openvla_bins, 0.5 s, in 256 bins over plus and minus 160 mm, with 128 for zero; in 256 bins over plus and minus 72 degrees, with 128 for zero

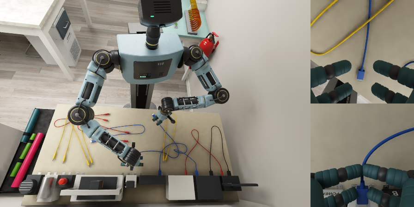R -139 356 860, -13 47 87, 99 7 11, 0, tips 19 -5 108, 19 7 108, -19 13 107, -19 -13 107. L 41 107 975, -12 45 88, -73 56 -39, 26, tips 19 21 109, 19 -21 109, -19 -21 109, -19 21 109. Base. Camera 984, 13 -45 -88

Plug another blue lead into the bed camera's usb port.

127 139 134 128 128 128 0 128 128 128 128 128 128 128 128 128 128 128 128 128 128 128 128 128 128 60 128 128 128 128 128 128 128 128 128 128 128 128 128 128 128
